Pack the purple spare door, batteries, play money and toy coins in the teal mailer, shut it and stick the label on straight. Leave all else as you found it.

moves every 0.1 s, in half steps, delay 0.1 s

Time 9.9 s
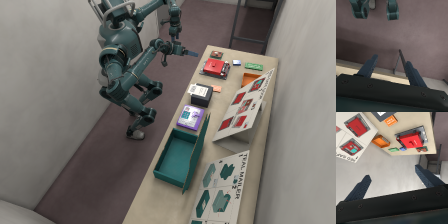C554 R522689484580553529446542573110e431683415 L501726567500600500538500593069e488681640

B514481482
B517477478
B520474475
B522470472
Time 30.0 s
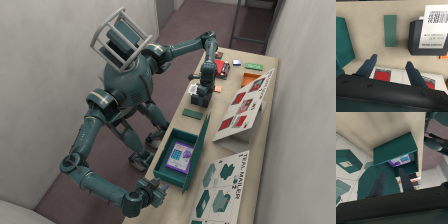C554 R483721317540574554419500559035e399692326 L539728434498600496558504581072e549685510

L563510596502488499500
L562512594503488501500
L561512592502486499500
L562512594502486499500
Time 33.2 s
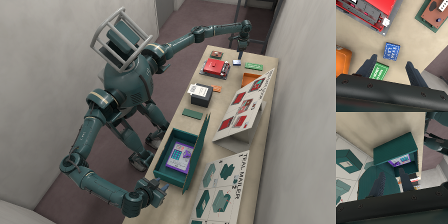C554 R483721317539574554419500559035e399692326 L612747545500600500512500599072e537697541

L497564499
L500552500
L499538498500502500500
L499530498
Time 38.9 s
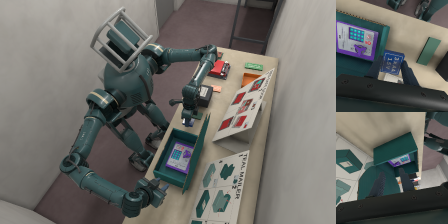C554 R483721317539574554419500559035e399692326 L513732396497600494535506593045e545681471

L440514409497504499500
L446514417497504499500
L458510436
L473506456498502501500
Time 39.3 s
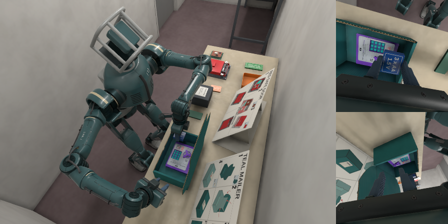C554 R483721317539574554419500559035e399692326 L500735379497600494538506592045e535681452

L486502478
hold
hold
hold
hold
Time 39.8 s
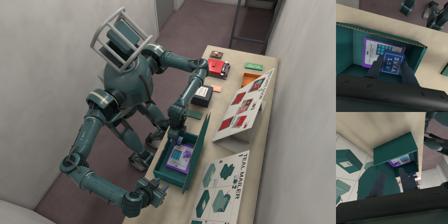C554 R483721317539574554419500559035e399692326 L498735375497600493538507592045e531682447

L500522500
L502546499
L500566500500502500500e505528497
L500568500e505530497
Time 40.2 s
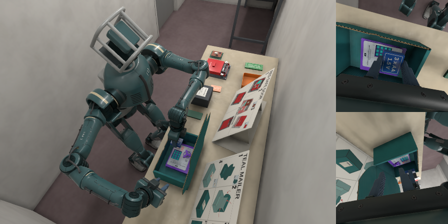C554 R483721317539574554419500559035e399692326 L498741374497600493538507592045e532685446

L500560500e503526496
L502546499
L500536500
L500528500500500500513
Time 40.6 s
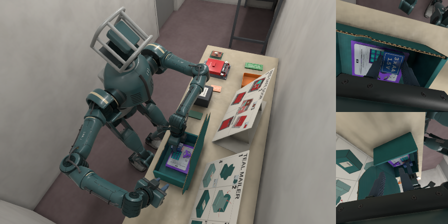C554 R483722317539574554419500559035e399693326 L498753374497600493539507592045e533690446

L498518501
L500506500
hold
hold
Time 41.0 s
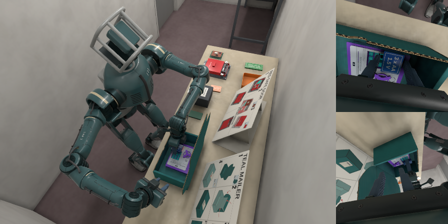C554 R483721317540574554419500559035e399692326 L498756374497600493539507592058e533692445

hold
L500476500
L500446500
L501416502
L506402508500496500524e498444514
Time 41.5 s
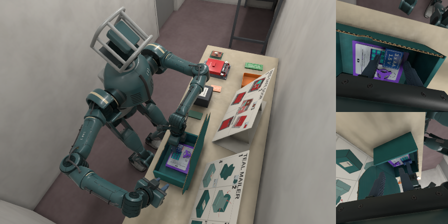C554 R483721317539574554419500559035e399692326 L498749374497600493539507592058e533690446

L523408527498486501500e514446536
L542430550497476499500
L555464568496468500500
L562490576496462500500
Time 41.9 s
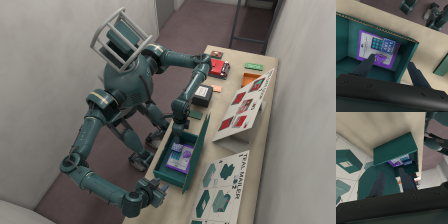C554 R483721317540574554419500559035e399693326 L505732384499600491525510596082e538679457

L564504577496460500500
L564506577497460499500
L565506579497460499500e531496594
L565506579496462500500
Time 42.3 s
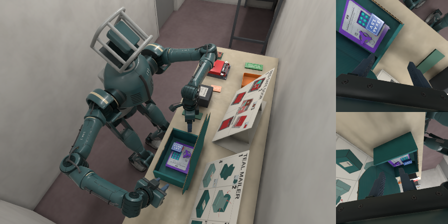C554 R483721317540574554419500559035e399693326 L517732398502599487500513599082e545680472

L565506579496462500500
L565506579498462501500
L565504579498462501500
L565504579496462500500e499508599
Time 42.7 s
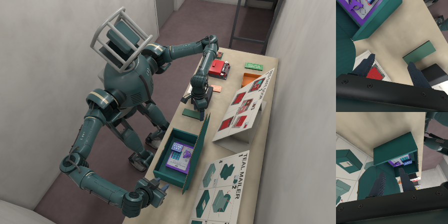C554 R483721317539574554419500559035e399692326 L531733414505599485473516595082e549681492

L566504581496460500500
L566504581497460499500
L565506579497462499500
L564506580497462499500
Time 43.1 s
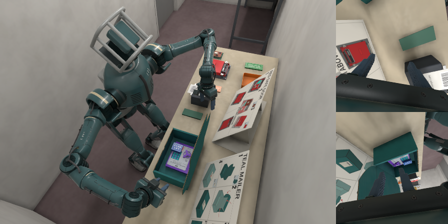C554 R483721317540574554419500559035e399692326 L544734431510598484447519583082e548684512

L564506582496460500500
L564506582496460500500
L565504579496462500500e469514570
L565504579497462499500
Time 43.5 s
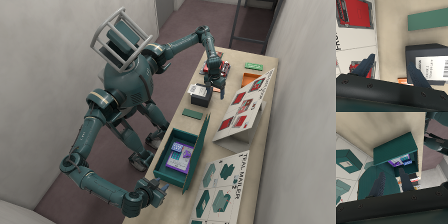C554 R483721317540574554419500559035e399692326 L558735447514598484426521564082e543689529

L565504579497462499500
L566506581497462499500
L565506583496460500500
L565506583495460498500
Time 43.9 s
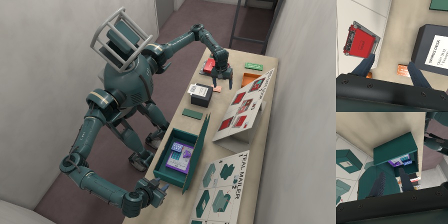C554 R483721317540574554419500559035e399692326 L571736464518597486412523541082e537692541

L567504582496462497500
L567504582497466499500
L570506588501476497500
L570506588504492494500
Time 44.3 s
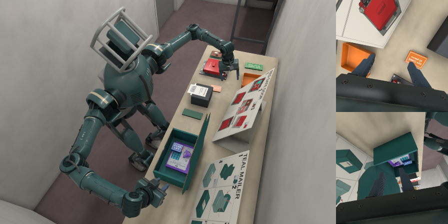C554 R483721317540574554419500559035e399692326 L585737481522597488404524516082e531696548

L558504574507512492500
L544502556510528493500
L535502543512536494500
L530502536512538494500
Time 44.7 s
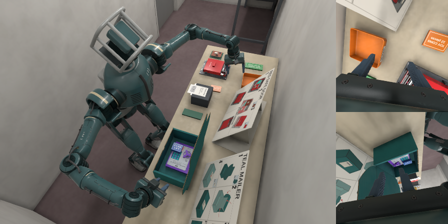C554 R483721317540574554419500559035e399692326 L597738496526596491409527532082e528698552

L529502535512536494500
L530502536512536492500
L530502536512538492500
L528502537512538494500
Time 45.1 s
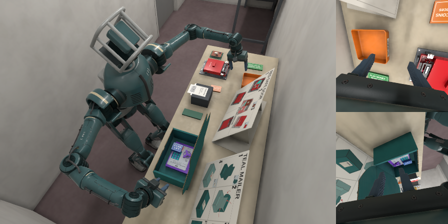C554 R483721317539574554419500559035e399692326 L603739503528596491420528554082e528698552

L527502535512536494500
L529502535512536494500
L530502536512536494500
L529502535512538494500
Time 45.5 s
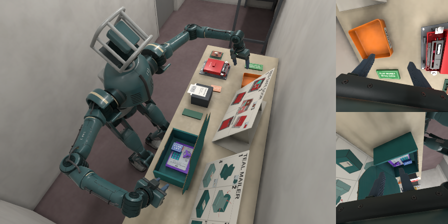C554 R483721317540574554419500559035e399692326 L609739510530595492439525575082e528698552

L529502535512538494500
L529502535512536492500
L529502535510536493500
L527502535511536495500
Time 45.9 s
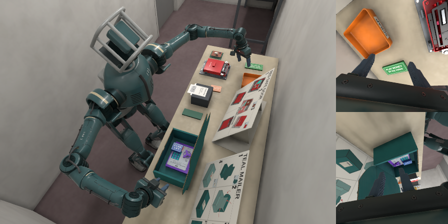C554 R483721317539574554419500559035e399692326 L615740517532594492462521590082e529698551

Re501500502 L529502535512538494500e507490492
L530502536512538494500
L530498536512536492500
L527504535512536494500
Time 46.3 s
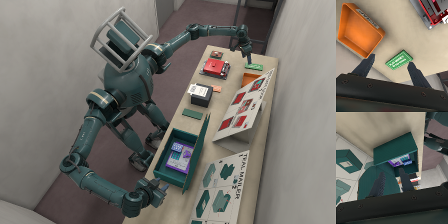C554 R483721317540574554419500559035e399692326 L621740525533594490488514598082e530697550

L529502535512536494500
L529502535512536494500
L526502534512536494500
L523502531511532495500
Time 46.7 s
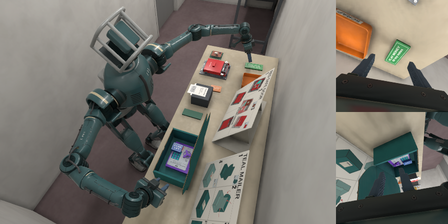C554 R483721317539574554419500559035e399692326 L627740532534593489515506599082e533696547

L519500524508524494500
L513500516506516495500
L508500507504510498500
L504500503
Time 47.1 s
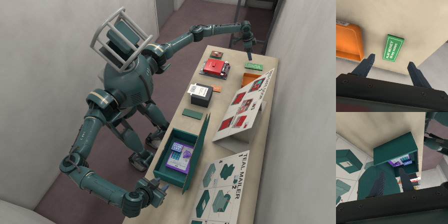C554 R483721317539574554419500559035e399692326 L630740536536593488531500595082e535696544

hold
hold
L498520501
L497542499
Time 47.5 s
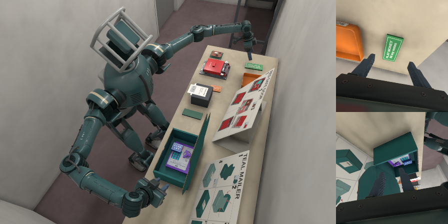C554 R483721317540574554419500559035e399692326 L631742537536593488532500595082e536696543

L498562501500502500500
L498566501
L498562501
L497552499
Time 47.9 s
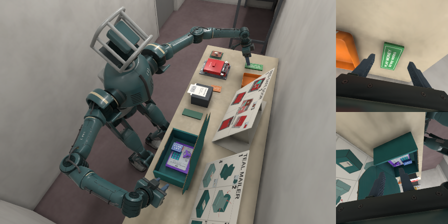C554 R483721317539574554419500559035e399692326 L630753537535593488532500595082e535699544

L499540498
L500532500
L502518499
hold
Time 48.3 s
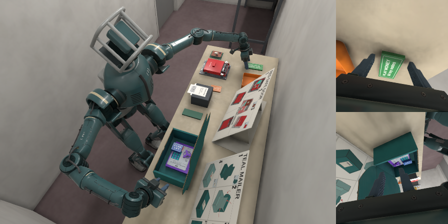C554 R483721317539574554419500559035e399692326 L630761536535593488532500595082e536701543

hold
L498498501500500500460
L498500501500500500460
L500500500500500500460
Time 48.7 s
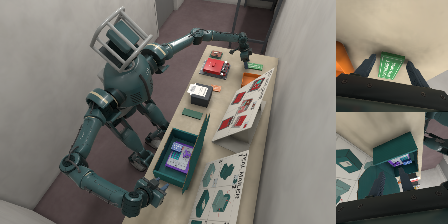C554 R483721317539574554419500559035e399692326 L630762536535593488532500595072e536701543

L502500499500500500460
L500500500500500500460
L500500500500500500490
L500500500500500500490
L500500500500500500490
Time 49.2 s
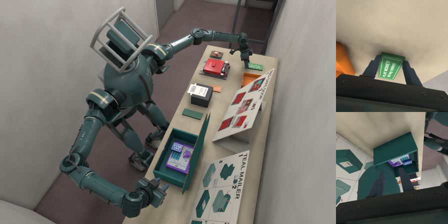C554 R483721317539574554419500559035e399692326 L630762536535593488532500595055e536701543

hold
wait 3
L500474500
L500446500
L500414500
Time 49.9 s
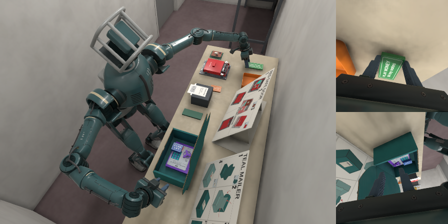C554 R484721317539574554419500559035e399692326 L630758537535593488532500595055e536701543

L498398496e497470499
L492390484e497470504
L481396467e493474508
L466418443
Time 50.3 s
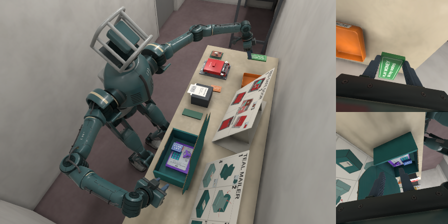C554 R483721317539574554419500559035e399692326 L629737534536593488532500595055e535696544

L453438423
L447452410
L444458405
L443460403498502501500
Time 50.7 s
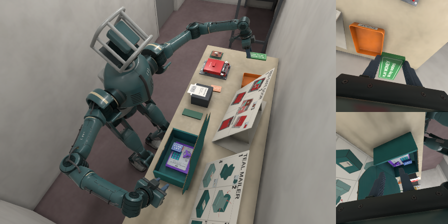C554 R483721317539574554419500559035e399692326 L618723516536593488532499595055e531694549

L443462403
L440466405
L433470404499502503500
L426478410e504486494
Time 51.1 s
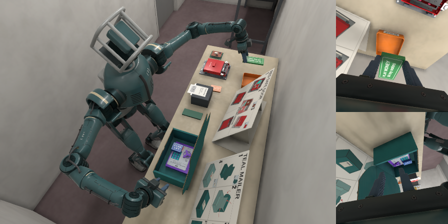C554 R483721317539574554419500559035e399692326 L607717499536592488532499595055e531694548

L423484411499504503500
L416492415
L413498419499504503500
L412500421498506501500
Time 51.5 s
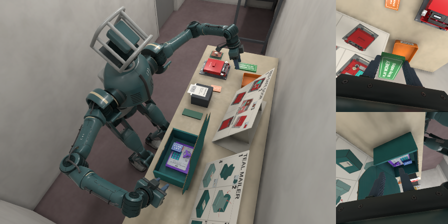C554 R483721317539574554419500559035e399692326 L590714482535593488534500594055e532691547

L411500422
L411502422497504504500e516478474
L410502421497506504500e518470468
L410500421
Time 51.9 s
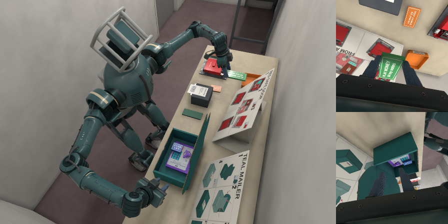C554 R483722317539574554419500559035e399692326 L572714466534593486537501593055e535689543

L410500421498504501500
L410502421499504503500
L411500422499506503500
L411500422
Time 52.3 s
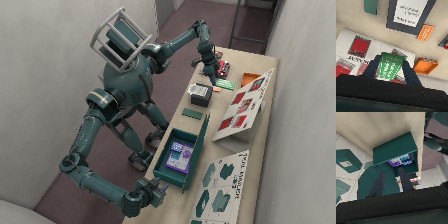C554 R483721317539574554419500559035e399692326 L554714450534593484539501592055e540682534

L411500422498504501500e520454416
L411500422498504501500e512450410
L411498422498506501500e507452404
L411500422e501456396
